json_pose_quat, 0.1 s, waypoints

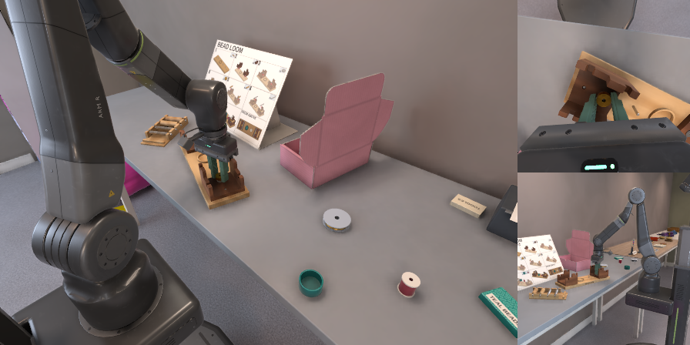R 400 92 48, 0 0 -100, -20 98 0, 26. Base. Camera 54 -440 514, 55 59 -59, 72 -70 -3
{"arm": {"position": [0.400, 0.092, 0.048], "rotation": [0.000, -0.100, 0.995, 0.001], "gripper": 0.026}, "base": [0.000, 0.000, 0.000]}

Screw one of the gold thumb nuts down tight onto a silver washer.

{"arm": {"position": [0.399, 0.092, 0.048], "rotation": [0.000, 0.074, 0.997, 0.000], "gripper": 0.014}}
